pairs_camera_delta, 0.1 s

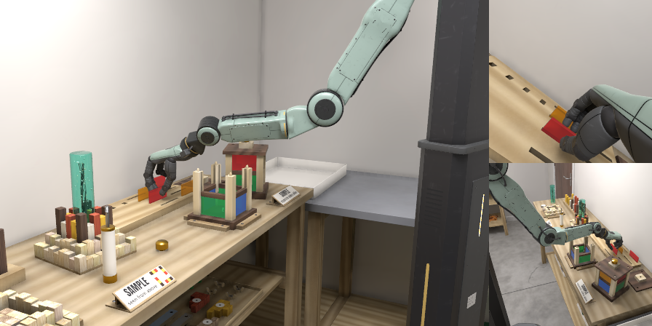R -270 80 1631, -23 92 31, -87 -34 36, 16, tips 19 39 149, 31 74 150, 8 74 150, -13 49 80. Base. Camera 467, 1 -98 -21

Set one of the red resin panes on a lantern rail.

grip=-8 thumb thumb_x=+0 thumb_y=+6 thumb_z=+0 index index_x=+0 index_y=-4 index_z=+0 middle middle_x=+0 middle_y=-6 middle_z=+0 ring ring_x=+0 ring_y=+0 ring_z=+0 | base forward=+0 left=+0 turn_left=+0.0
